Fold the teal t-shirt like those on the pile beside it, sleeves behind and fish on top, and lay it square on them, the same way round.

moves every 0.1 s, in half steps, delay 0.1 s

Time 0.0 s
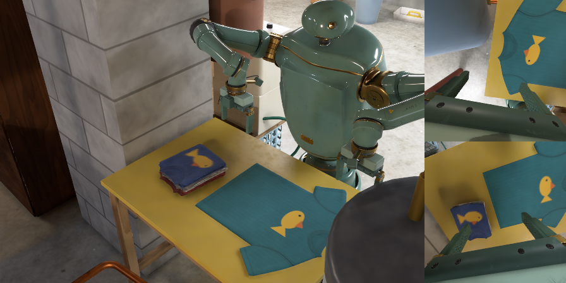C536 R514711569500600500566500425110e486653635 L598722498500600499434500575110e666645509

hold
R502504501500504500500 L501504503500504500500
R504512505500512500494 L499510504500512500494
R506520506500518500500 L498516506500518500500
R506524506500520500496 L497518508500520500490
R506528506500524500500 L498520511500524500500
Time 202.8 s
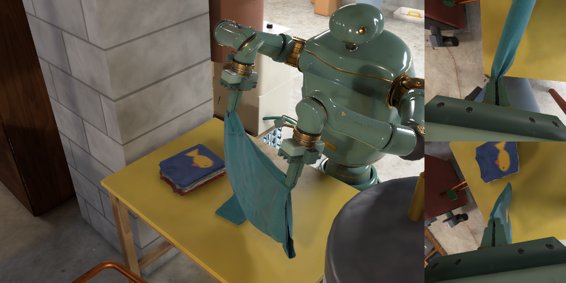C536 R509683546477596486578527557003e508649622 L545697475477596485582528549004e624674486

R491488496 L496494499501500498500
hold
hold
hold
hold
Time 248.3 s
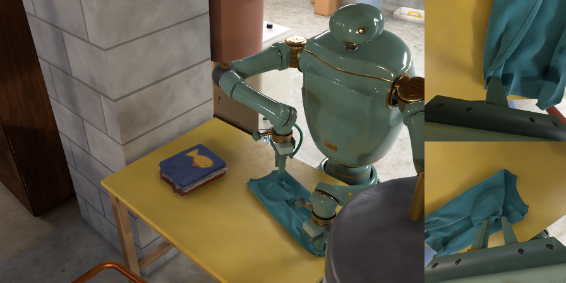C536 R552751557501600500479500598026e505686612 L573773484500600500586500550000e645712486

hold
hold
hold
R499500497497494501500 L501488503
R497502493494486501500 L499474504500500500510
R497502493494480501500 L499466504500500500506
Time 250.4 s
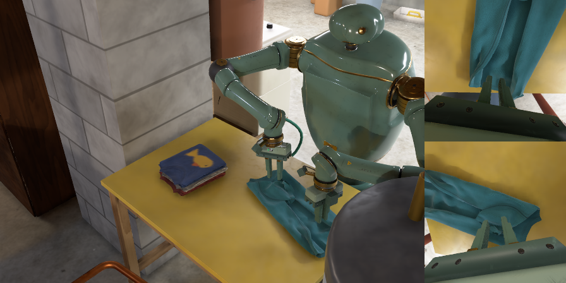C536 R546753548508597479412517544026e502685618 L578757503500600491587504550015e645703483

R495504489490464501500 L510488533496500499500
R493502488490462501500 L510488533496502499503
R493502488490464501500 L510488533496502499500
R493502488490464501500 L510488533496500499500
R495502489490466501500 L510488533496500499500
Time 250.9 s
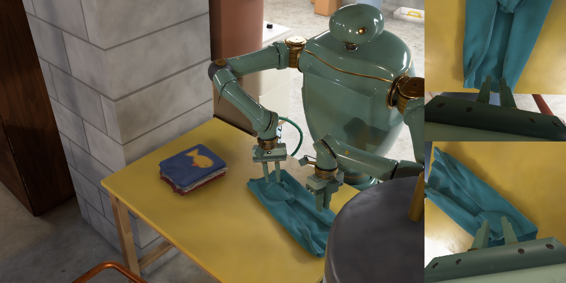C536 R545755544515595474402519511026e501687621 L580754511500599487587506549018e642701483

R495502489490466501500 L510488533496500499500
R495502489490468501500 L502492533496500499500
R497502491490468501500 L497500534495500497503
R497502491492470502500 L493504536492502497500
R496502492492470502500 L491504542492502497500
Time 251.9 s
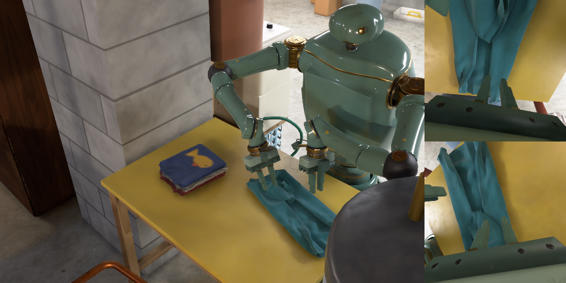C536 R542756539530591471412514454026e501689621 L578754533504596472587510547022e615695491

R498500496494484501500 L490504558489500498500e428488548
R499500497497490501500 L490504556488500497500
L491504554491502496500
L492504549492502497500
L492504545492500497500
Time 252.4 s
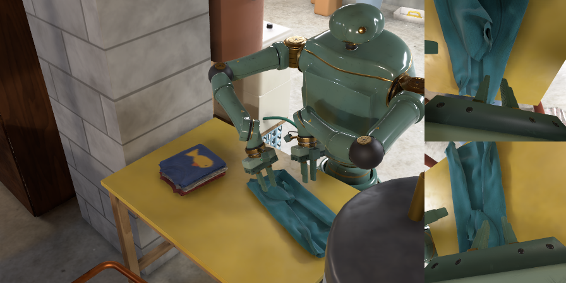C536 R541756538532590472417512445026e502690621 L575756548507593463588512545024e598691504

L493502541492500497500
L494500532494500498500
L498500518
hold
hold
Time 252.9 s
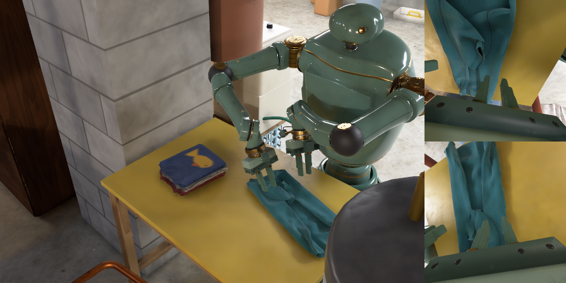C536 R541756538532590472417512445026e502690621 L573757556508590458589513545024e591689512

hold
B500499500
B499492500
L499500502 B497480500
B496468500
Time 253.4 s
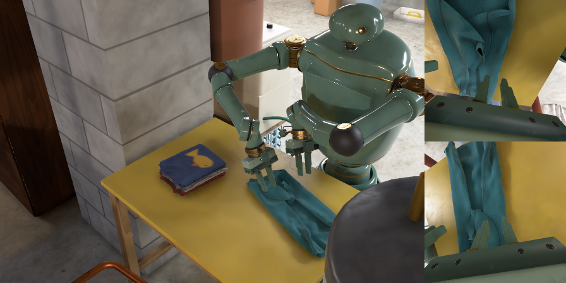C536 R540756540532591472417512446026e500690624 L572757557508591459588513545024e589690515

L498498506 B495459500
B495457500
B495462501
B496471500
B498484500
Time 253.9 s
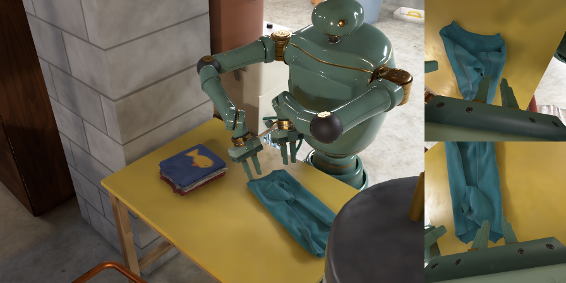C536 R529756557532590472417512445026e488690640 L560757575509590458589512545024e577689532

hold
hold
hold
hold
hold
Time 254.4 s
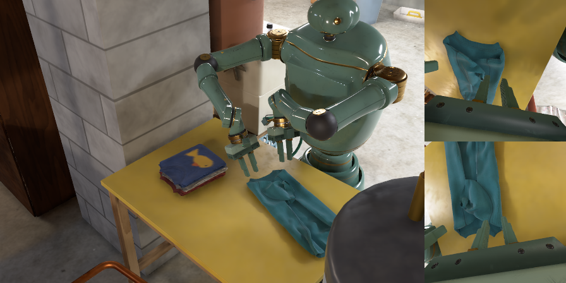C536 R527756559532590472417512445026e488690641 L559757576508590458589513545024e577689533

hold
hold
hold
R500506500 L502506501
R500514500498500499500 L502514501498500499500
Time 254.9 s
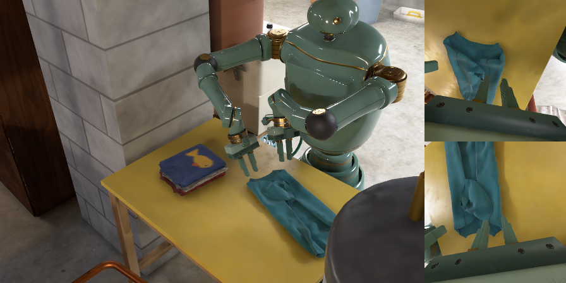C536 R527757559532590472417512445026e488690641 L559757576508590458589513545024e577690533

R502520501 L502520501497500498500
R500522500496500499500 L503522502
R500526500496500499500 L506524502497500498500
R500528500496500499500 L504524501
R502528501497502498500 L503526502497500498500
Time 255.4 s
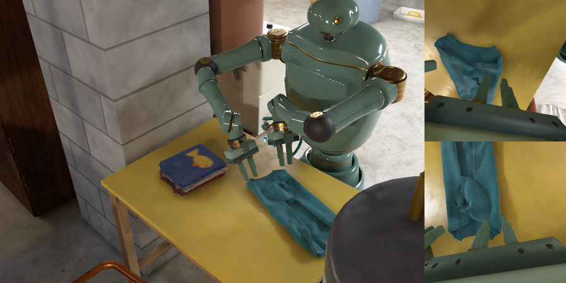C536 R527764559533589469417512445026e488695642 L560763576510589456589512545024e576694535

R502528501497502498497 L503526502
R500526500496500499500 L503526502497500498500
R500524500 L504524501e503526507
R500522500497500501500 L503520502499498497500
R500518500 L502514501
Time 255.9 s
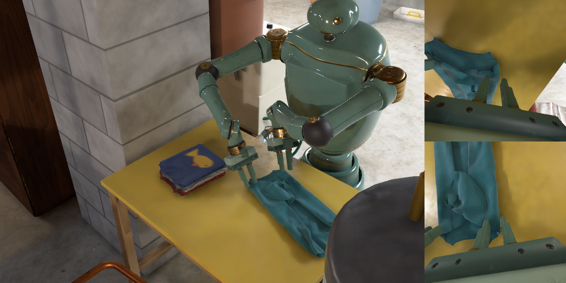C536 R527771559534588466417511445023e489700643 L561770577513588454589511545024e576700537

R500508500498500499500 L502508501498500499500
R502502501
hold
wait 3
R500500500 L501500498
R501502498 L501502498
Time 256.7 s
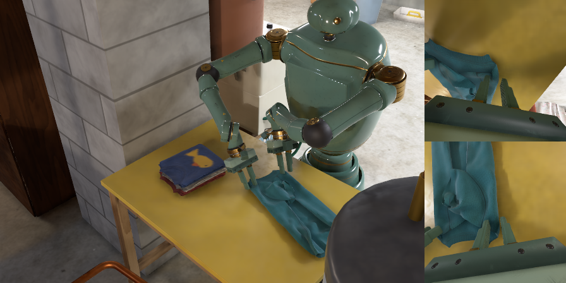C536 R527772559534588466417511445023e489701643 L561771577513587453589511545024e576701538

L501504498
R503502499 L501504498
R503504499
R503504499 L501502498
R503502499 L501504498
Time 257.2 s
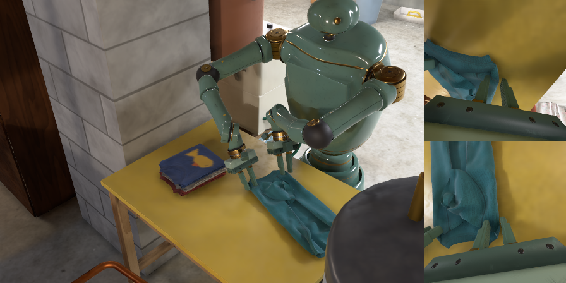C536 R528773558534588466417511445024e489702643 L561772576513587453589511545024e576701537

R503502499 L501504498
R501504498 L501502498
R501502498 L501502498
L501504498
L501504498
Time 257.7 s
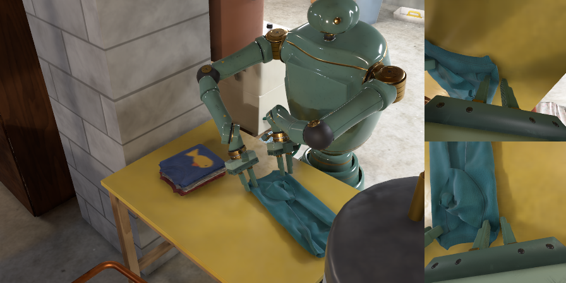C536 R528773558534588466417511445024e490702642 L561773576513587453589511545024e577702537

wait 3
R503502499
L503502499
hold
hold
R502504501500500500494 L499502497500500500494
R506504502 L498502496
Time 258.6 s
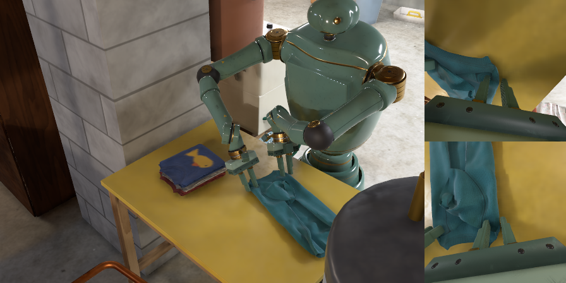C536 R528774558534588466417511445018e490702642 L561774576513587453589511545024e577702537

R505502503500502500494 L496502495500500500488
R507504504 L496502495
R505504503 L498502496
hold
hold
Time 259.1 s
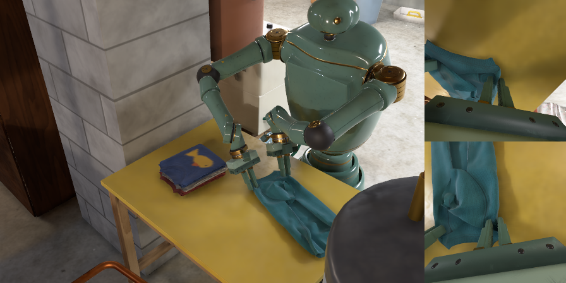C536 R529773558534587465417511446012e490702643 L560774575513587453589511545012e577702537

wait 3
R503504502502500501497 L498502499500500500497
R505504503502500501505 L497502498500500500497
R503504502500498500505 L498504499501500498497
R502504501500498500505
R500504500500500500505 L501502498500500500497
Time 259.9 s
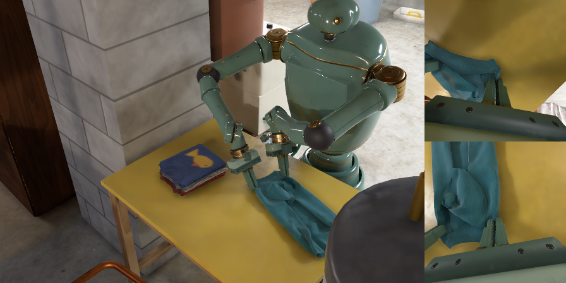C536 R530773559534587466417511445004e490702643 L559773575513587453589511545004e577702537

hold
R500504500500500500505
L502504501501500498505
hold
hold
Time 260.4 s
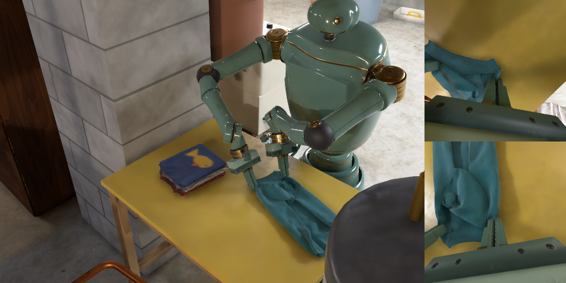C536 R530773559534587465417511445003e490702643 L559773574513587453589511545004e577702537

hold
R498498503502500501500 L499496502502500501500
R497492505503502502500 L498490506503500502500
R496488509 L496486509
R495484511502500501500 L495484511502500501500
R494484513502500501500 L492484512502500501500
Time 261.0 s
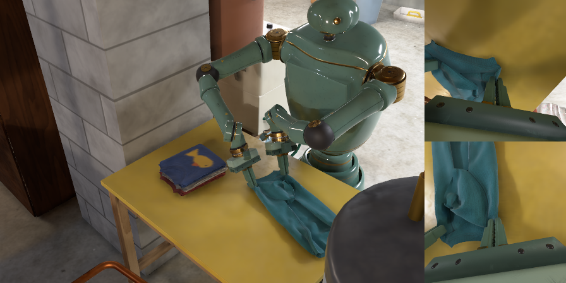C536 R529772560533588467417511446003e489700644 L559771576512588455589511545004e576700537

R494486513503500502500 L494486513503500502500
R493488514503500502500 L493488514503500502500
R492488516503500502500 L491488518503500502500
R490488519503500502500 L489488521503500502500
R487488523505500503500 L487488523505500503500
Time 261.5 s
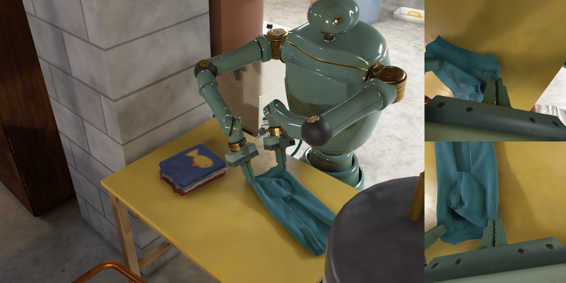C536 R527768564531590469416511446003e487697647 L556768580511590457589511545004e574698539

R489488524506498502500 L487488523505500503500
R487488523506498502500 L489488524506500502500e495504508
R486486525507500504500 L488488526508500503500e496504509
R486484525507500504500 L486486525507500504500e495500508
R487484527507500504500 L485482526507500504500e492496512
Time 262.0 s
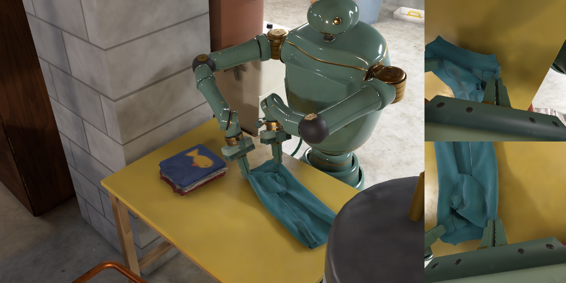C536 R523765570529592474416511446003e485692651 L553765586508592462588511546004e573698541

R486484529508500503500 L486484529507500504500e491496513
R484482528508500503500 L486482529507500504500e493496514
R484480528507500504500 L485480526507500504500
R489478524508500505500 L487480523507500504500
R491476518508500505500 L491478518508500505500
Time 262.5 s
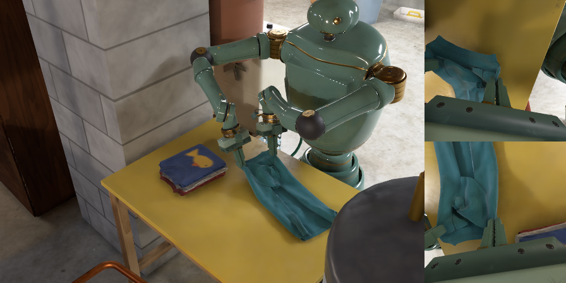C536 R519760577526594479416511447003e484687655 L549760593505594468588512546004e571696544

R496474509509500504500 L496474509508500505500
R500472500509500504500 L500470500509500504500
R503466495508500505500 L503466495509500504500
R505464492508500505500 L505464492508500505500
R507462490508500505500 L505464492508500505500
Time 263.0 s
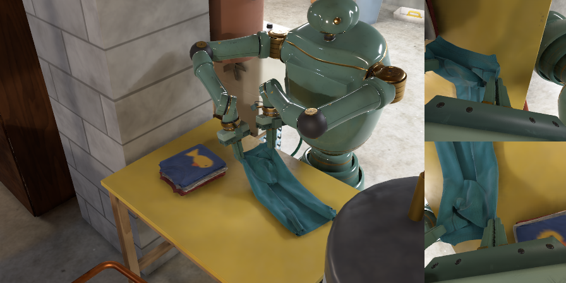C536 R519753578521597487415512448003e484680651 L548752594500597475587512547004e573692539

R507464490511500505500 L507466490509500504500e516490472
R509468487509500504500 L509468487509498504500e519494472
R511470483508500505500 L511472483507498504500e520492470
R512472482508500505500 L512472482507500504500
R513472480507500504500 L513472480507500504500
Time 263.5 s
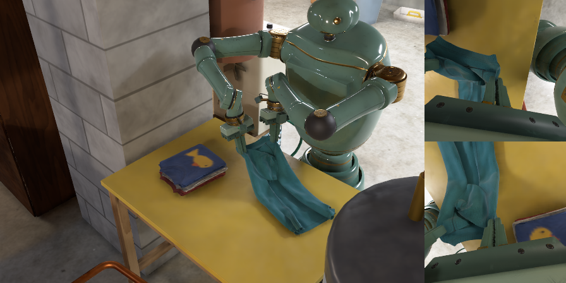C536 R521744575517598495415512449003e487673643 L550744590496598483586512549004e578690531

R515474477507500504500 L514474475508500503500
R514476475507500504500 L514476475508500503500
R515478474507500504500 L516480475507500504500
R515480474507500504500 L514480475507500504500
R515480477507500504500 L514482475507500504500
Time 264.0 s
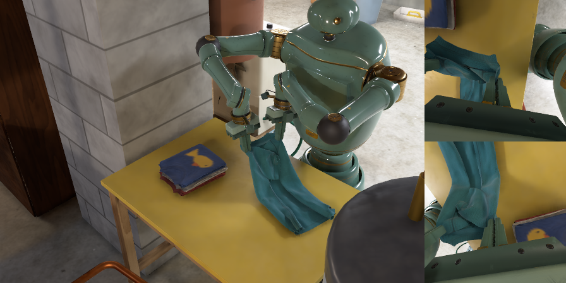C536 R524738568513599502414512450003e493668633 L554738584491599490586513549004e586688522

R515482477507500504500 L515484477508500503500e534508470
R515484477507500504500 L516484475508500503500e535510473
R515486474507500504500 L515486474505500503500e536506474
R515486474507500504500 L514486475505500503500e536504474
R515486477507500504500 L515488477505500503500e538506475
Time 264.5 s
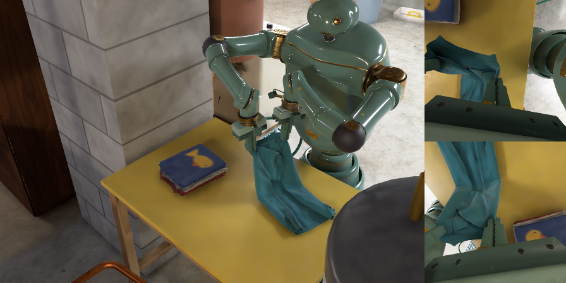C536 R528734562509599508414512451003e500665623 L558733577488599496586512550004e596690514

R515490477505500503500 L515490477507498504500
R514490475505500503500 L514490475505500503500
R514492478505500503500 L514492478505500503500
R513492480505500503500 L514494478505500503500
R511494479505500503500 L513494480505500503500
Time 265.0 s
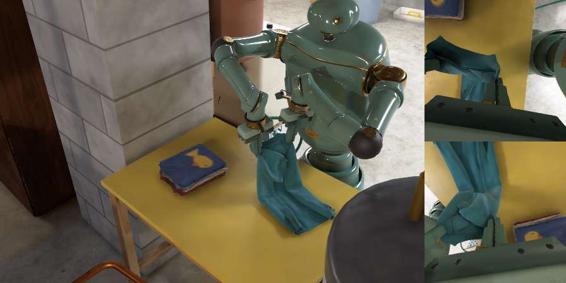C536 R532731555506599514413512452003e508663615 L561731571484599502585513551004e607692508

R511494479505500503500 L513494480506500502500
R512496482505500503500 L510496481506500502500
R512496482504500505500 L510496481503500502500
R511496483504500505500 L511496483503500502500
R511496483503500502500 L512496486503500502500
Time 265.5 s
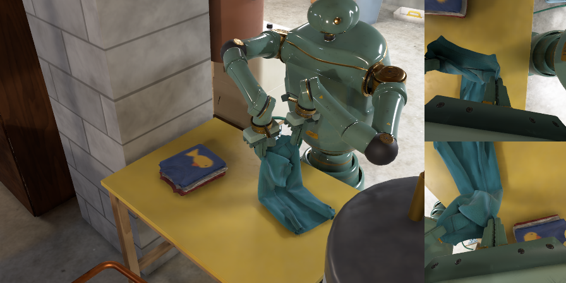C536 R535730550503598519413512452003e516663608 L564730565482598506585512551004e616694505

R510496485503500502500 L510498485503500502500
R508498488 L509498487503498502500
R504498493502500501500
L501500498
hold
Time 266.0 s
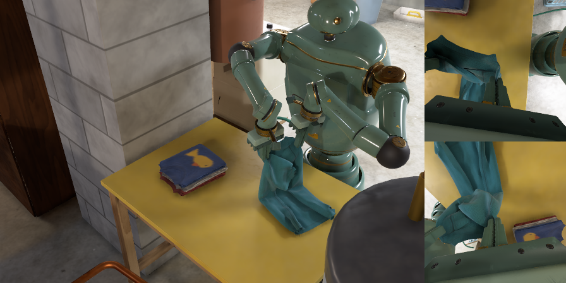C536 R537730547502598521413512453003e520664605 L566730562480598509585512552004e621695504

hold
L502498501
R502498501
hold
L501498503
Le497508501
hold
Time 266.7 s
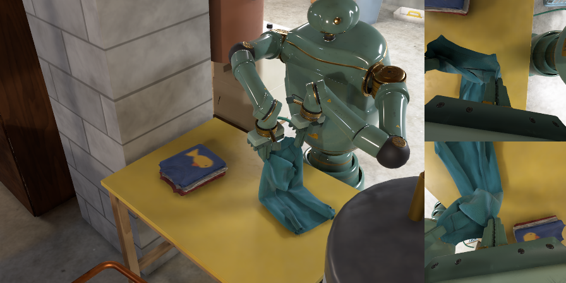C536 R537730547502598521413512453003e520664605 L566730563481598509585512552004e621696504

hold
hold
hold
hold
B501504500
B503515500
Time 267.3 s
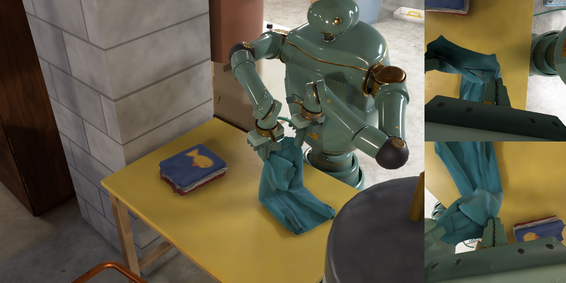C536 R537730547502598521413512453003e520664604 L566729562481598509585512552004e621696503

B505528500
B506533500
R504500498 B505526500
B503512500
hold
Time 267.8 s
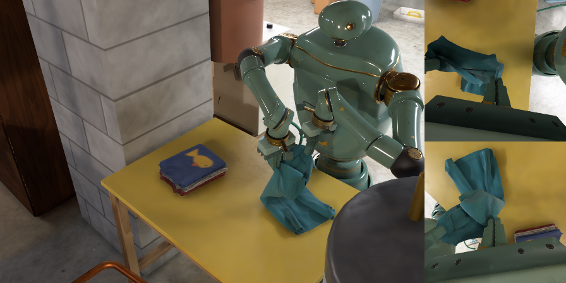C536 R544730535501598522413512453003e527664593 L573730551480598509585512552004e628696493

hold
hold
hold
hold
hold
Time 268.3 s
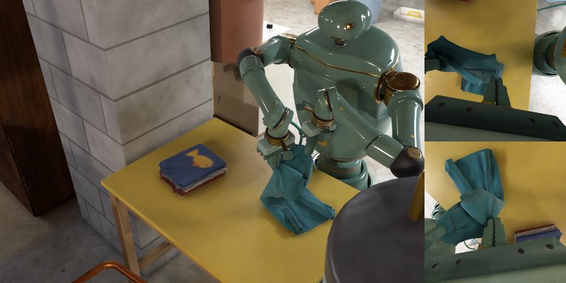C536 R543730535502598521413512453003e527664593 L573730551481598509585512552004e628696493

hold
hold
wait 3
R499498502
R497498505 L498500503 B500501502
R495500508500502500500 L496498507500502500500 B501501504
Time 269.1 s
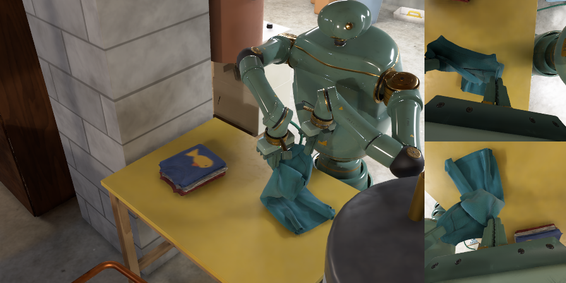C536 R543730536502598521413512453003e526664594 L573730551481598509585512552004e628696493

R495500508 L495498508 B501501505
R491500513500504500500 L491500511500502500500 B501502506
R489498517 L490500512500504500500 B501502508
R488498518500504500500 L488498514500504500500 B501503510
R484498521500504500500 L487498516500504500500 B501503512
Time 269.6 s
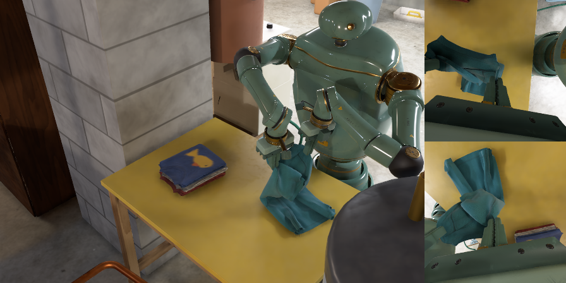C536 R543730536502598521413512453003e523663593 L573730551481598509585512552004e627696493

R482498524500506500500 L486498517500506500500 B502503513
R480498527500506500500 L484498521500506500500 B502504514
R477500528501506498500 L480500523500506500500 B502504516
R477500531503506499500 L480500523501506503500 B502504517
R475498534502508501500 L479498525501508503500 B502505518
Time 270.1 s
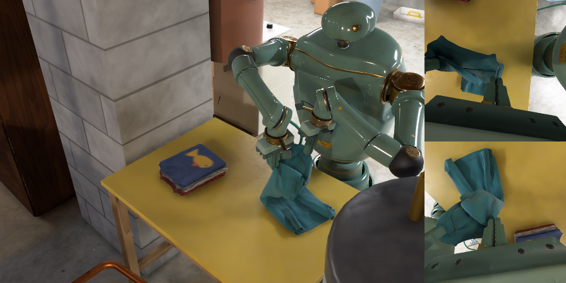C536 R543730536502598521413512453003e518662591 L573730551481598509585512552004e628696493

R473498535500508500500 L477498528500508500500 B502506519
R471498536500508500500 L476498530500508500500e459506519 B503505521
R470500538500508500500 L476500530500508500500 B503505522
R469500540500510500500 L475500531500508500500 B503506522
R470498542502510501500 L475498531500510500500 B503506522
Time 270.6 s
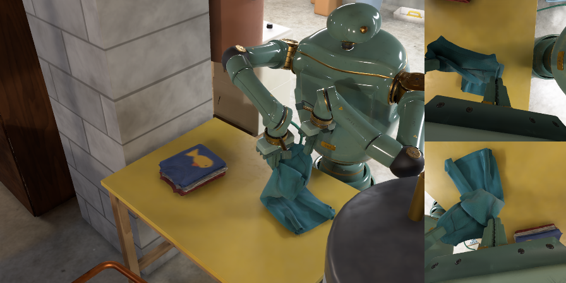C536 R543730536502598521413512453003e512660589 L573730551481598509585512552004e628697494

R469498544502508501500 L472498532502510501500 B503506523
R467498543501508498500 L471498534502510501500 B503507524
R467498543501510498500 L471498534499510502500 B503507525
R467498543502510501500 L471498534499510502500e457506522 B503506525
R465500546502510501500 L471500536500510500500e459508523 B503506525
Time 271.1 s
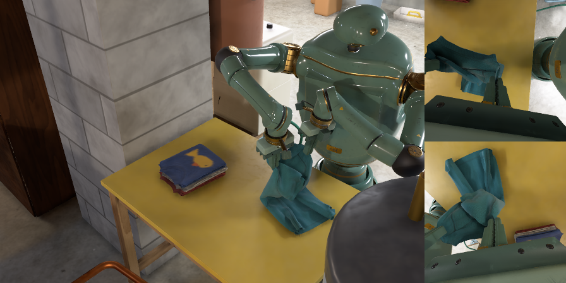C536 R543730536502598521413512453003e507659585 L573730551481598509585512552004e630697496

R463500545500510500500 L471500536500510500500e460506524 B503507525
R466498545500510500500 L471498534499510502500 B503507525
R468498546500510500500 L473498535502510501500 B503507525
R466498545500510500500 L471498534502508501500 B503506525
R465498542502510501500 L471498534500508500500 B503506524
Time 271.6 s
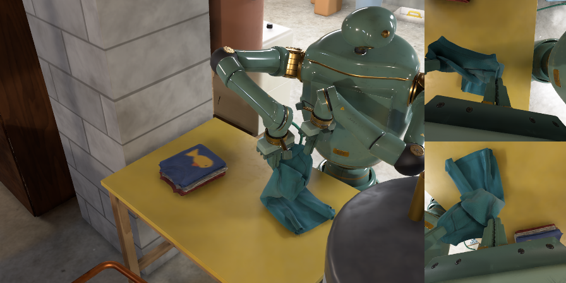C536 R543730536502598521413512453003e503659583 L573730551481598509585512552004e633698499

R467498543502510501500 L471498534499510502500 B503506524
R468498541500510500500 L474498533499510502500e465508525 B503506523
R469500540500508500500 L475500531500508500500 B503506523
R469500540502508501500 L476500530500508500500 B503506522
R473498537502508501500 L477498528500508500500 B503506521
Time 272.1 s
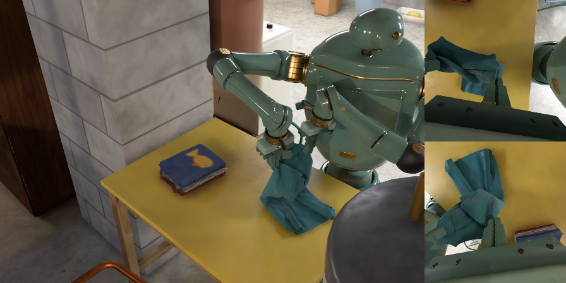C536 R543730535502598521413512453003e501660582 L573730551481598509584512552004e636698502

R474498536500508500500 L477498528502508501500 B502506520
R474500533500508500500 L478498526502508501500 B502505519
R476498532500506500500 L479498525499508502500 B502504517
R476498530500506500500 L480500523499506502500 B502504516
R480500527502506501500 L481500521500506500500 B502504515
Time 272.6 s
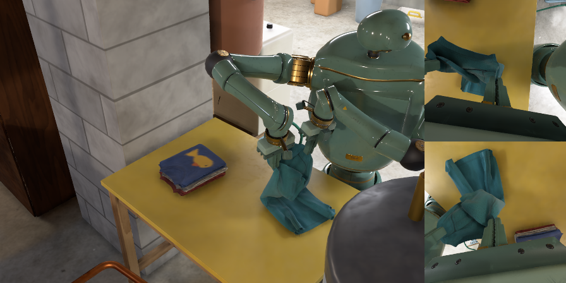C536 R543730536502598521413512452003e500661581 L573730551481598509585512552004e638698505

R482498524502506501500 L485498519 B502504514
R484498521500504500500 L487498516500504500500 B502503512
R485498519500504500500 L487498516500504500500e486508515 B501503511
R488500518500504500500 L488500514500504500500e487508513 B501503510
R490500515 L492498512 B501502508
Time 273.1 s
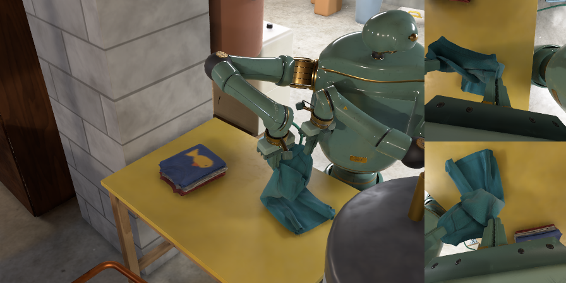C536 R543730535502598521413512452003e500662581 L573730551481598509584512552004e640699507

R492500512500502500500 L495498508499502502500 B501501506
R493498507 L494500506 B501501504
R497498505500502500500 L497500505500502500500 B500501502
hold
hold
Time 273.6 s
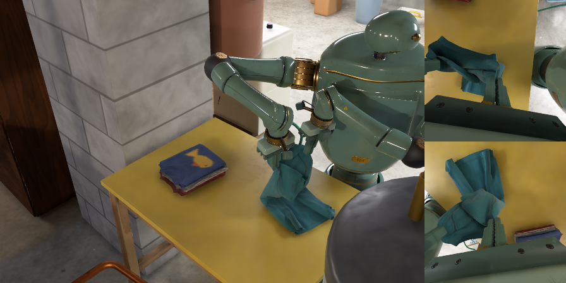C536 R544730535502598521413512453003e500663581 L573730551481598509584512552004e640699508

hold
hold
hold
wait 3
R502502497503500502500 L503504495503500502500
R505506492507498504500 L507508490507502504500
